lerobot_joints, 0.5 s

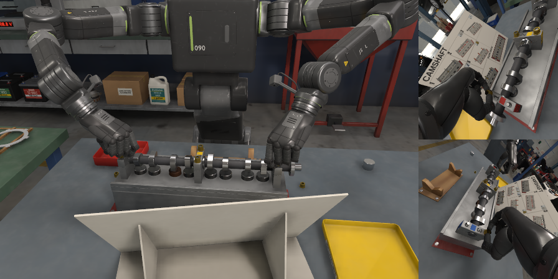R joints 96 50 -110 90 127 -51 -60, 476 -187 162, -1 1 -100, 12 99 1, 2, tips 18 34 106, 18 58 108, 6 45 63, -10 42 56, -22 41 51. L joints 112 55 -130 110 78 -30 25, 472 205 162, 0 0 -100, -80 60 0, 2, tips 18 -34 106, 18 -58 108, 7 -45 62, -10 -42 56, -22 -42 51. Torso joints 342. Base. Camera 1079 127 582, -86 -13 -50, -13 99 -2
{"right_j1.pos": 96.3, "right_j2.pos": 49.7, "right_j3.pos": -110.2, "right_j4.pos": 89.8, "right_j5.pos": 127.2, "right_j6.pos": -50.8, "right_j7.pos": -60.0, "right_grip.pos": 2, "right_thumb_x.pos": 17.6, "right_thumb_y.pos": 34.0, "right_thumb_z.pos": 106.3, "right_index_x.pos": 18.4, "right_index_y.pos": 57.5, "right_index_z.pos": 107.8, "right_middle_x.pos": 6.5, "right_middle_y.pos": 44.8, "right_middle_z.pos": 62.6, "right_ring_x.pos": -9.8, "right_ring_y.pos": 42.2, "right_ring_z.pos": 55.9, "right_little_x.pos": -21.7, "right_little_y.pos": 40.8, "right_little_z.pos": 51.3, "left_j1.pos": 111.6, "left_j2.pos": 54.5, "left_j3.pos": -129.6, "left_j4.pos": 110.2, "left_j5.pos": 78.3, "left_j6.pos": -29.8, "left_j7.pos": 24.8, "left_grip.pos": 3, "left_thumb_x.pos": 17.9, "left_thumb_y.pos": -33.8, "left_thumb_z.pos": 106.2, "left_index_x.pos": 18.4, "left_index_y.pos": -57.5, "left_index_z.pos": 107.9, "left_middle_x.pos": 6.7, "left_middle_y.pos": -45.0, "left_middle_z.pos": 62.4, "left_ring_x.pos": -10.3, "left_ring_y.pos": -41.9, "left_ring_z.pos": 56.4, "left_little_x.pos": -21.8, "left_little_y.pos": -41.5, "left_little_z.pos": 51.0, "t1.pos": 342.4, "forward.pos": 0.0, "left.pos": 0.0, "turn_left.pos": 0.0}

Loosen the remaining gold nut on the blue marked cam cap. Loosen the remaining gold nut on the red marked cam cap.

{"right_j1.pos": 91.8, "right_j2.pos": 34.6, "right_j3.pos": -104.8, "right_j4.pos": 67.8, "right_j5.pos": 132.7, "right_j6.pos": -85.5, "right_j7.pos": -105.6, "right_grip.pos": 0, "right_thumb_x.pos": 18.7, "right_thumb_y.pos": 44.1, "right_thumb_z.pos": 101.5, "right_index_x.pos": 20.5, "right_index_y.pos": 47.1, "right_index_z.pos": 101.6, "right_middle_x.pos": 6.5, "right_middle_y.pos": 44.8, "right_middle_z.pos": 62.6, "right_ring_x.pos": -9.9, "right_ring_y.pos": 42.4, "right_ring_z.pos": 55.5, "right_little_x.pos": -21.3, "right_little_y.pos": 40.8, "right_little_z.pos": 51.4, "left_j1.pos": 97.8, "left_j2.pos": 50.2, "left_j3.pos": -111.4, "left_j4.pos": 118.5, "left_j5.pos": 48.0, "left_j6.pos": -71.0, "left_j7.pos": 91.9, "left_grip.pos": 0, "left_thumb_x.pos": 18.6, "left_thumb_y.pos": -43.4, "left_thumb_z.pos": 101.5, "left_index_x.pos": 20.4, "left_index_y.pos": -46.7, "left_index_z.pos": 101.5, "left_middle_x.pos": 6.8, "left_middle_y.pos": -45.1, "left_middle_z.pos": 62.4, "left_ring_x.pos": -10.5, "left_ring_y.pos": -42.1, "left_ring_z.pos": 56.2, "left_little_x.pos": -21.4, "left_little_y.pos": -41.5, "left_little_z.pos": 50.8, "t1.pos": 342.3, "forward.pos": 0.1, "left.pos": -0.1, "turn_left.pos": 0.0}
